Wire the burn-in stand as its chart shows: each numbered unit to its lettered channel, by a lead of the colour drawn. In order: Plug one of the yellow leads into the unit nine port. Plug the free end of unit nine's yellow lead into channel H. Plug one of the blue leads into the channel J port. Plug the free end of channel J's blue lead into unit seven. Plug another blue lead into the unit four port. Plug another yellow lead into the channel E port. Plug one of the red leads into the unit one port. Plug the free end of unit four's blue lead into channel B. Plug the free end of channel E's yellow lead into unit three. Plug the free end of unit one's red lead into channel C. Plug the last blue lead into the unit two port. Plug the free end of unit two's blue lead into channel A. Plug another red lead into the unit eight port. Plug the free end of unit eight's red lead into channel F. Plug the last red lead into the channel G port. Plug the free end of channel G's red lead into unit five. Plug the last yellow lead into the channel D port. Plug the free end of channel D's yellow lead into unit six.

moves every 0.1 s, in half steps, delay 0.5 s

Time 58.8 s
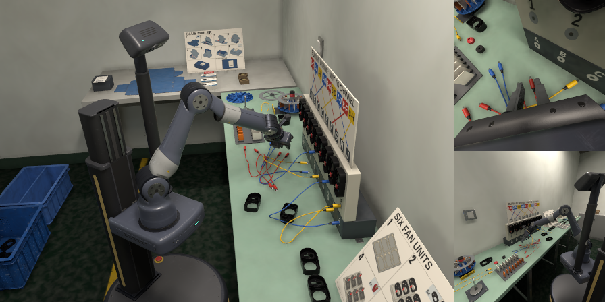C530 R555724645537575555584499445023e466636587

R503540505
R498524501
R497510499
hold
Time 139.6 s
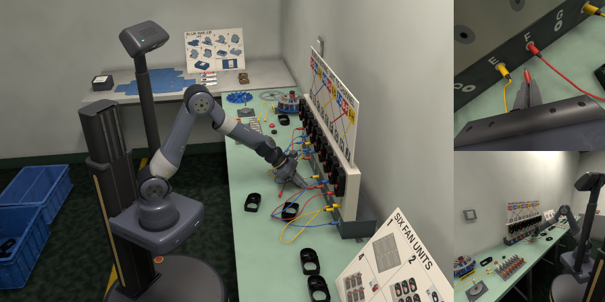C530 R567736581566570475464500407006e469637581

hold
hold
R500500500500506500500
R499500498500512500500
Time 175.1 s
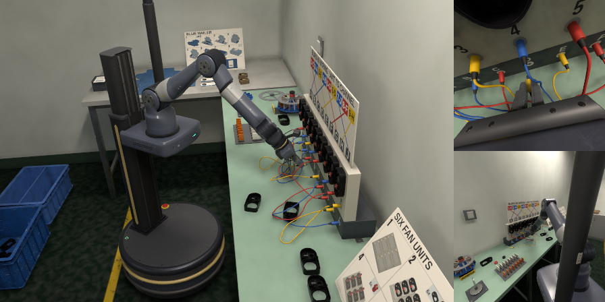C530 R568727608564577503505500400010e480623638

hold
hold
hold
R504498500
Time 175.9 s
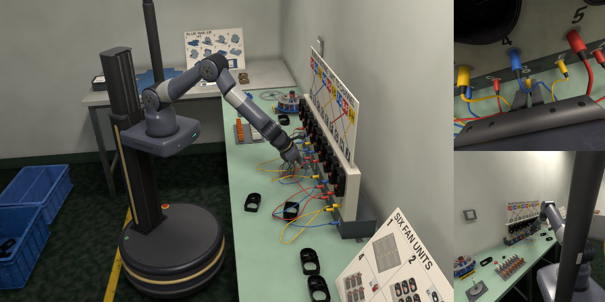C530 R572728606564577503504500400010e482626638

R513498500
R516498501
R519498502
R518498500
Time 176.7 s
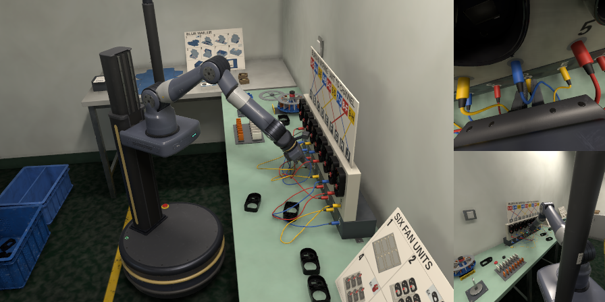C530 R576728606563578503504500400010e484629638

hold
hold
hold
R496496500
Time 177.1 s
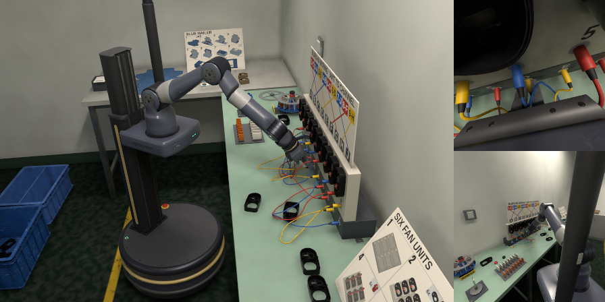C530 R577728606563578503505500400010e484630638

R487484500
R473466500
R460446505500498500500
R449432515500496500500
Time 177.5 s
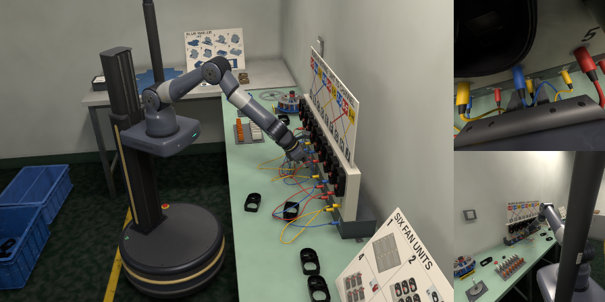C530 R578728606563577503505500400023e484629638

R444428535500490500500
R447434559500482500500
R458456580502474499500
R466478596502470499500
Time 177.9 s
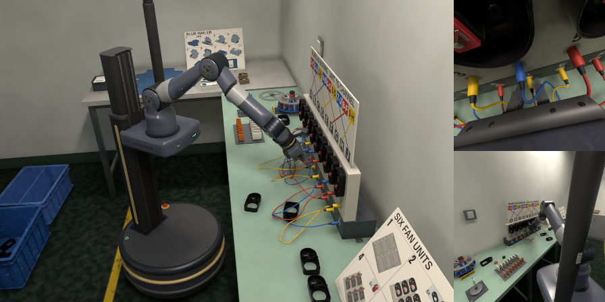C530 R574723607563577503505500400024e482626639

R472494604500468500500
R476504607500466500500
R479518603502468499500
R482530597502470499500
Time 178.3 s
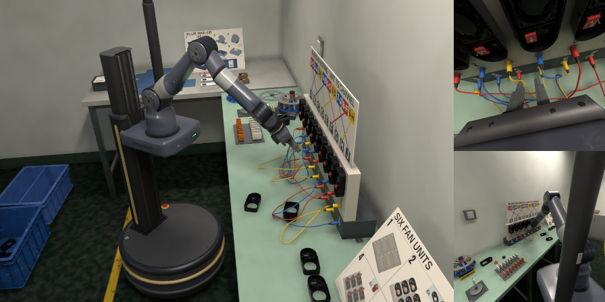C530 R563708616563577509514499401023e472610644

R487542581500474500500
R492548560500480500500
R495542539502488499500
R497526520502494499500
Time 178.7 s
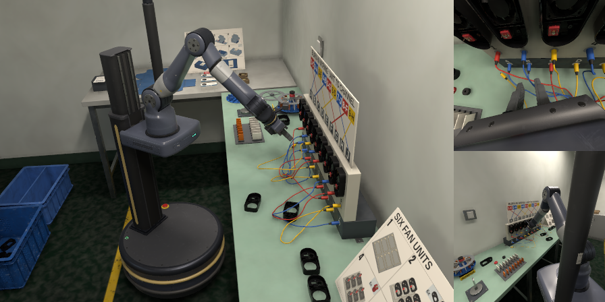C530 R557708639560577524538499408023e470604651

R497512508
R499504503
hold
hold
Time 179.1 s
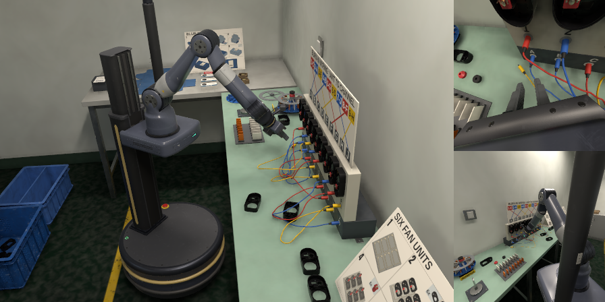C530 R555718655555576534553499415023e474607655

R498498501
hold
R499500503500500500503
R505510513503502496500
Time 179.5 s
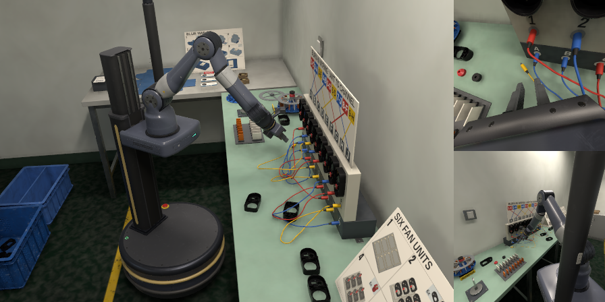C530 R555721657554576535555500416023e477609655

R514522527504506491500
R521532536505508488500
R527536540507510487500
R530536532506506490500
R531532520
R527528513501502497500
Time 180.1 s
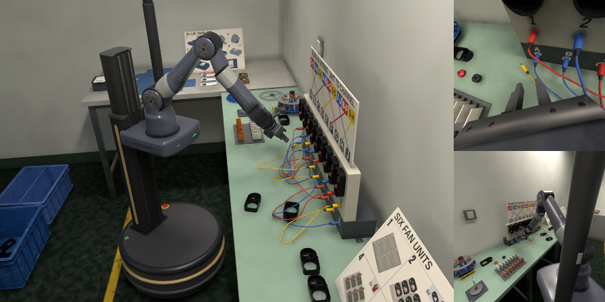C530 R556722658555575536554500416026e478610655

R523526511501502497500
R515518508
R509510504
hold
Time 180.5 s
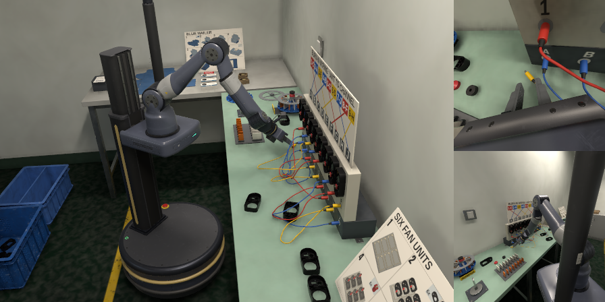C530 R562730666563569535549500413026e485617658

hold
hold
R500500500500500500474
hold
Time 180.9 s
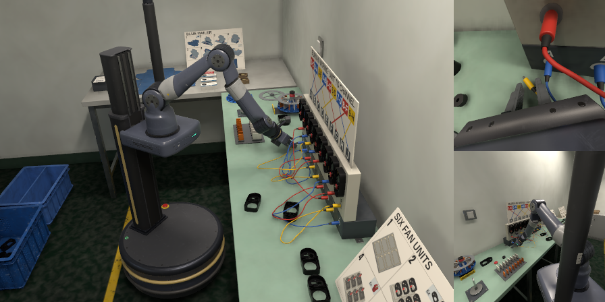C530 R568736669564568535549499413026e489623659

hold
hold
hold
hold
hold
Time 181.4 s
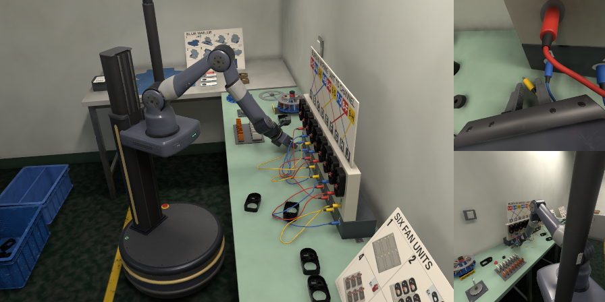C530 R568736669565568535548499413026e490624659

hold
R487486496
R472468490
R459446481
R451432475500502500500
R454420467499508503500
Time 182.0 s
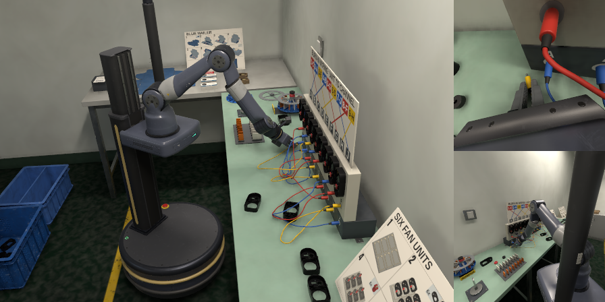C530 R569736669565568535549499413011e490624659

R462412461498514505500
R467408454498518505500
R472414445497520504500
R481428427499520503500
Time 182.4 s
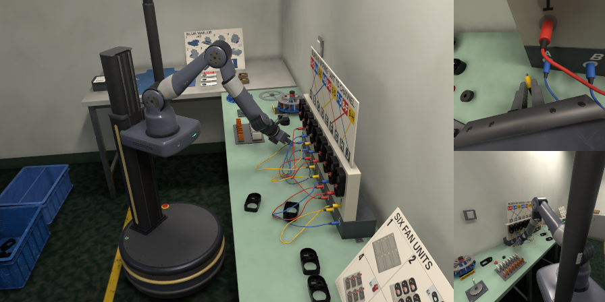C530 R563730666565568535549499413011e485618658

R489446409499518503500
R500470399500516500500
R509486394500514500500
R511494389500512500500
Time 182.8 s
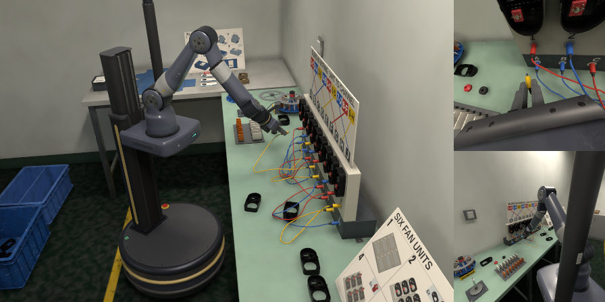C530 R555712658566570528540500408011e471602659

R509496390499512498500
R508496393499512498500
R508494393499512498500
R508494393499512498500
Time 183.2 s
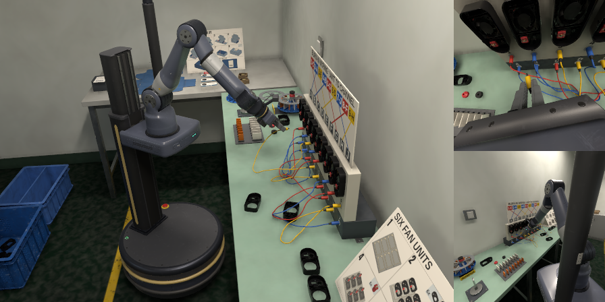C530 R552700640568571519527500404011e462597655

R510496392499512498500
R517504393499512498500
R521510397501510497500
R529520402500508496500
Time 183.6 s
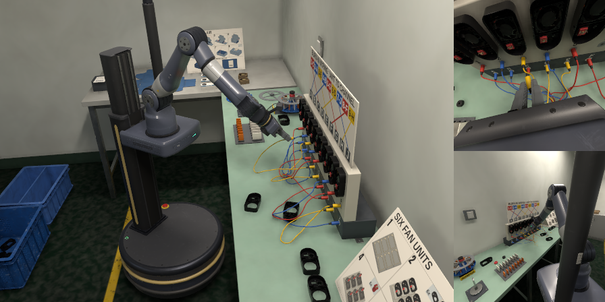C530 R555699615569571513518500402011e463602644

R535528410499506494500
R543532435499506494500
R549532464
R541524488
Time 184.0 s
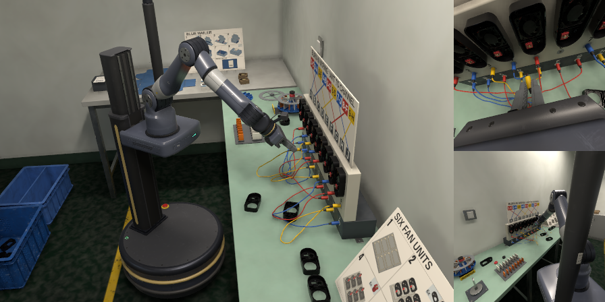C530 R557699591571570507510500400011e465610634

R530516498
R517506503
R506504504
hold
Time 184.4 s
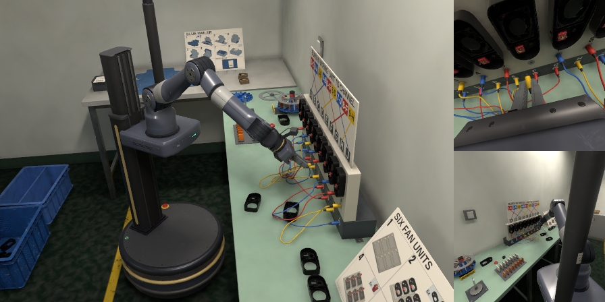C530 R565705572573568504505500400011e470626623

hold
hold
R503498501
R507498501
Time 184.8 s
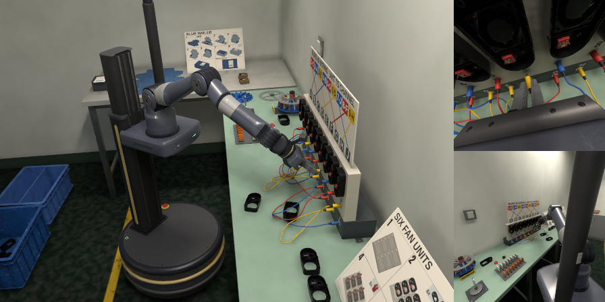C530 R572709570573568503505499400011e474634622

R510500502
R511498503
R513498504
R517498503
R521498502
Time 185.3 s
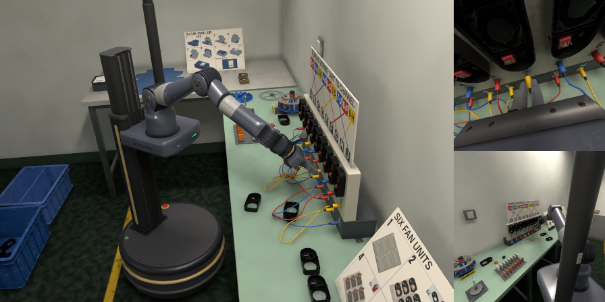C530 R573709570574568503504499400011e475635622

R524498503
hold
hold
R510498502
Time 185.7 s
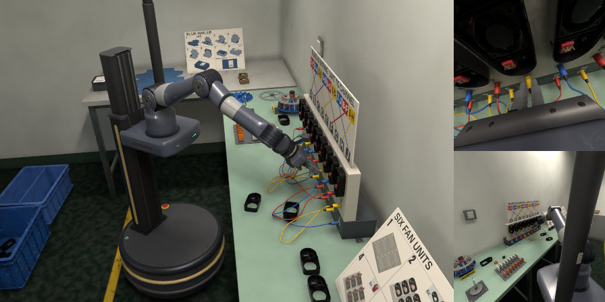C530 R575709570573568503504499400011e476637622

R505498502500500496512
hold
hold
R498498501
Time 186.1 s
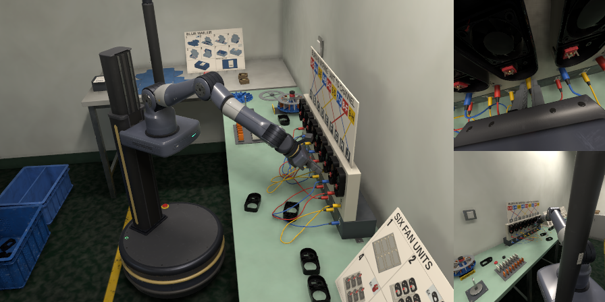C530 R577709570572569503505500400011e477639622

R493494499
R482482500
R467468501
R444450504
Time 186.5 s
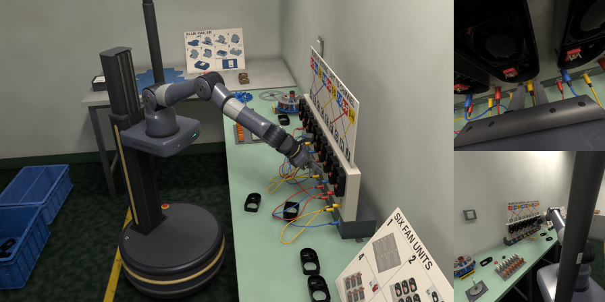C530 R578710571573568503505500400023e477639622

R427442510500500500540
R415442523500500500540
R413450536501500502540
R411452541501500502534
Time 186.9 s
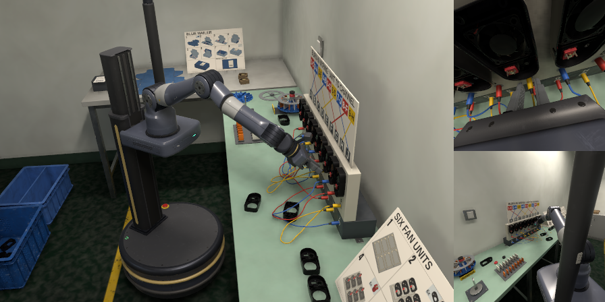C530 R575707571574568503505500400023e476637622

R417456540
R439466529
R459476521
R479490511
